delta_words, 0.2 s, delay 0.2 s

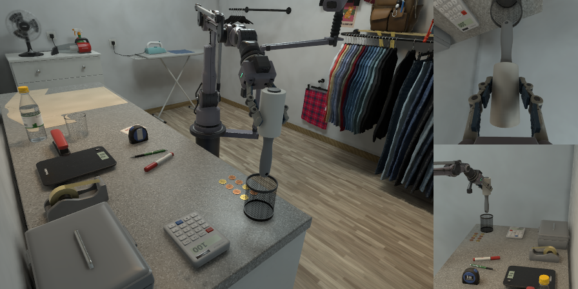R 126 213 569, 20 62 -76, 97 0 26, 51. Camera 488, 1 45 89, 100 -2 0

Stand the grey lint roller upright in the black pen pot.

R down 9 tipaway 0 close 6
